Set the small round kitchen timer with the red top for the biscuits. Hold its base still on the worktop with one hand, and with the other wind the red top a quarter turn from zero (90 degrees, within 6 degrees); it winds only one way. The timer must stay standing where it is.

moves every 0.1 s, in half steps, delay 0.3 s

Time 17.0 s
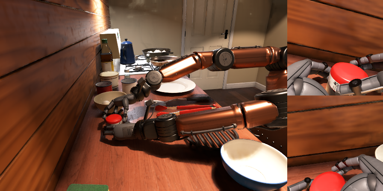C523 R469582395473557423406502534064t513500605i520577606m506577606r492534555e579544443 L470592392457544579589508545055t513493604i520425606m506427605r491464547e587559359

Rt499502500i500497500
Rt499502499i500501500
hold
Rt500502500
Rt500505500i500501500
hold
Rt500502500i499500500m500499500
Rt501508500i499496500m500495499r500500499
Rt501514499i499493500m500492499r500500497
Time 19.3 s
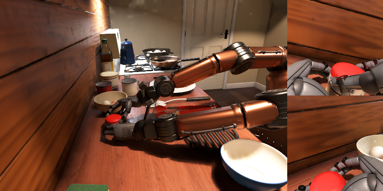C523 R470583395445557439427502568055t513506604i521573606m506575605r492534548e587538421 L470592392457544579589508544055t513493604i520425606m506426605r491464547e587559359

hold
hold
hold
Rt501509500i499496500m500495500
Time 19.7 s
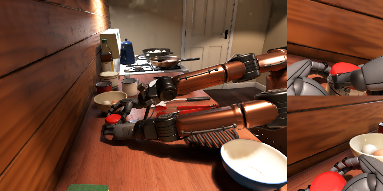C523 R470583394437557447437502577055t512506604i521573606m506575605r491535547e590546414 L470592392457544579589508544055t513493604i520425606m506426605r491464547e587559359

Rt501500500i501500500m500499500
Rt500498500i500502500m500502500
Rt500496500i500504500m500504500
Rt500490500i499509500m500509500r500499502
Ri499507500m500506500r500499504
Rt500495500r500499504
Rr500499505
R498498501500494500500t500501500r500499505
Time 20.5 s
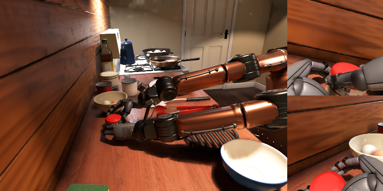C523 R470583395437557447437502577066t512500605i521578606m506580605r492535547e590546414 L470592392457544579589508544055t513493604i520425606m506426605r491464547e587559359

R498494501500486500500
R498494505500478500500
R497498504500470500500r500500501
R496500502500466500500
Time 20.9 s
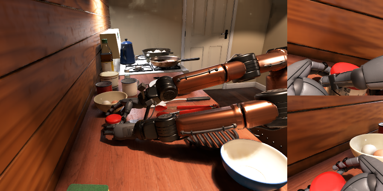C523 R470583395438557446435502576075t512495604i520582606m506583605r492534553e590546414 L470592392457544579589508544055t513493604i520425606m506426605r491464547e587559359

R497498499500466500500
R496496497500466500500
R496496500500464500500
R495500503500468500500
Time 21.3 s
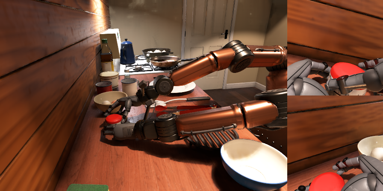C523 R470582395450557435421502562074t512496604i520582606m506583605r492533555e585536425 L470592392457544579589508544055t513493604i520425606m506426605r491464547e587559359

R496502505500476500500
R498506501500484500500
hold
hold
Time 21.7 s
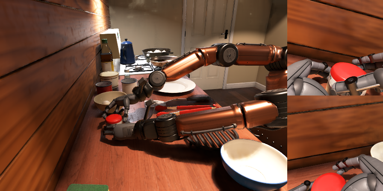C523 R469581395467557425409502541074t512496604i520582606m506583605r492533555e580539441 L470592392457544579589508544055t513493604i520425606m506426605r491464547e587559359

R500500500
hold
hold
Rt500505500i500496500m499495500
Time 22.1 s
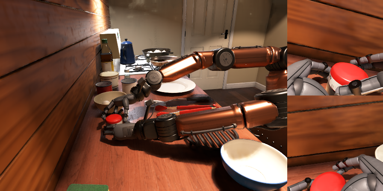C523 R469582395473557423406501534074t512496604i520582606m506583605r492533555e579544443 L470592392457544579589508544055t513493604i520425606m506426605r491464547e587559359

hold
Rt500505500m500495500
Rt500505500i500497500m500495500
Rt500505500i500497500m500495500
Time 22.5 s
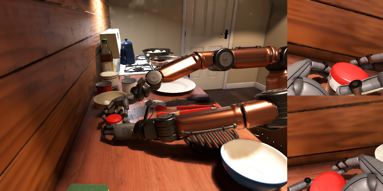C523 R469582395473557423406502534069t512498605i520580606m505581605r492533555e579544443 L470592392457544579589508544055t513493604i520425606m506426605r491464547e587559359

Rt500505500i500497500m500495500
Rt500501500i500497500m500500499
Rt500499500i500497500m500501500
Ri500497500
Rt500504500i500501500m500498500 Li500512499m499514499
Rt501511500i500497500m500494500r500501499
Rt501518499i499493500m500491499r500500497
R502500499500504500500t501518499i499492500m500491499
R502500499500510500500t501518499i499491500m500490499r500500498
R504500498500518500500r500500498
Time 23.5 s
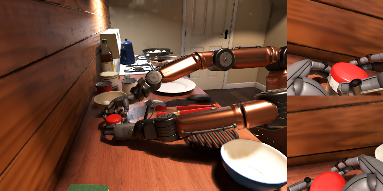C523 R469582395473557423406502534057t512505604i520575606m505576605r492534555e579544443 L470592392457544579589508544055t513493604i521425605m506426606r491464547e587559359

R504502498500524500500r500500498
R504504498499526498500t501518498m500490499r500500498
R504504498501528497500
R504504498502528499500r500501498
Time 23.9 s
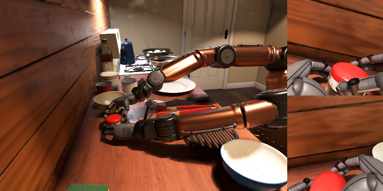C523 R469582395467557425409501541055t512506605i520573606m505575605r492534552e580539441 L470592392457544579589508544055t513493604i521425605m506426606r491464547e587559359

R504504498500528500500
R503504501500528500500
R502502499502528499500r500501498
R501500497500526500500
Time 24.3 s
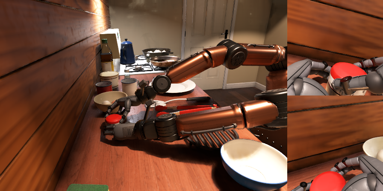C523 R470582395453557433419502559055t513506605i520573606m506575605r492534550e584536428 L470592392457544579589508544055t513493604i521425605m506426606r491464547e587559359

R503500496500520500500
R504500498500514500500
R502500499
Li498513500
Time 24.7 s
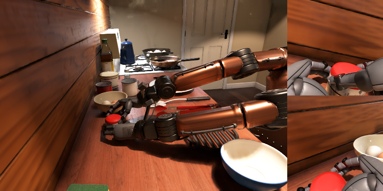C523 R470583395440557444432502573055t512505604i520572606m505574605r492535547e589544415 L470592392457544579589508544055t513493604i521425605m506426606r491464547e587559359

hold
hold
R500498500t501510500i500496500m500495500 Lt499486499i500507500m500507499
Rt499500500i500499500m500499500 L500500500t501500500i501500500m500501500
R500496500t500498500i500502500m500502500 L502498499t500502500i500498500m500498500
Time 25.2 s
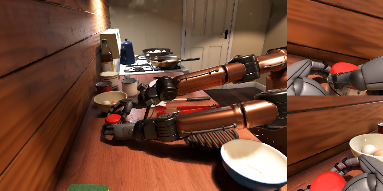C523 R470583394437557447437502577055t512506604i520573606m505574605r492536547e590547414 L470592392457544579589508544055t513493604i520425605m505426606r491464547e587559358

Rt500496500i500504500m500504500 Lt500504500i500496500m500496500
R503494501t501490500i500511500m500511500r500499502 L501496497t499512500i500490500m500490500r500501502
R505492504t501485498i500512499m500514499r500499504 L501494497t499517498i499490500m500486500r500501504
R507488505t501489498m500510499r500499505 L503492496t500512498i499493499r500500505
R511482508t500495499i500505499r500499505 L505490493t500505499i499497499r500501505
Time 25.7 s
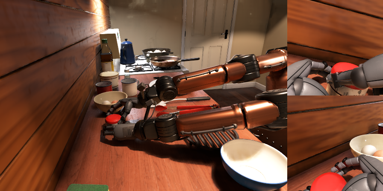C523 R470582394437557447437502577062t512502604i520576606m505578606r492536547e590547414 L470592392457544579589508545063t514497605i521421605m506423606r491464547e587559358

R520466516t500499500m500501500r500499504 L510482485r500501504
R532452526r500500503 L515472473t500499500r500501503
R541438530 L524456460r500500502
R543430533i499501500 L528442451
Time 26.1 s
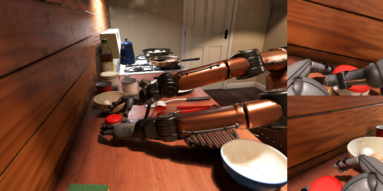C523 R472579396437557447437502577080t512489603i520588605m505590605r492534553e592542412 L471590391457544579589508544081t513511603i520411604m506410606r492466552e587557355

R540428531 L529434450r500500501
R533432527 L527436453
R525446521i500501500 L521446463
R516462512 L514460476
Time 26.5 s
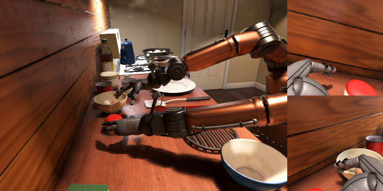C523 R480565403437557447437502578080t512489603i520589604m505590605r492534555e599521411 L476580381456544579589508545081t513510603i520411604m506410606r492466555e591548342

R506480506 L507480487
hold
R500498500
hold
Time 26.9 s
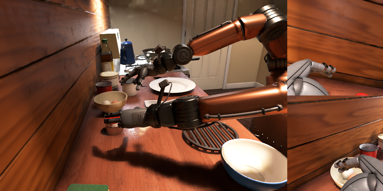C523 R485554407437557447437502578080t512489603i520589604m505590605r492534555e604509414 L480569374456544579589508545081t513510603i520411604m506410606r492466555e596537334

hold
hold
hold
R501498502
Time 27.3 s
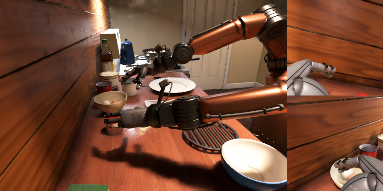C523 R485554407437557447437502577080t512489603i520589604m505590605r492534555e604508414 L480569374457544579589508545081t513510603i520411604m506410606r492466555e596536334

hold
hold
hold
hold
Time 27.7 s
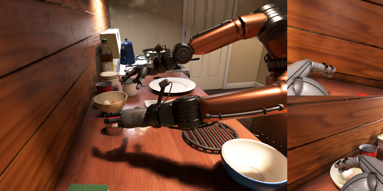C523 R485554407437557447437502578080t512489603i520589604m505590605r492534555e604508414 L480569374457544579589508545081t513510603i520411604m506410606r492466555e596536334

hold
hold
hold
hold
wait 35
done
